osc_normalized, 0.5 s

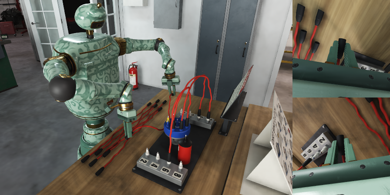R 430 -210 121, 21 -25 -95, -85 43 -30, 16. L 430 310 109, 12 11 -99, 97 21 14, 16. Base. Camera 897 -833 709, -45 77 -46, 87 50 -2

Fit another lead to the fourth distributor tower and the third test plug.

[0.069, 0.190, 0.190, 0.320, -0.327, -0.337, 1.00, 0.095, 0.003, 0.149, -0.408, -0.130, 0.145, 0.99, 0.000, 0.000, 0.000]
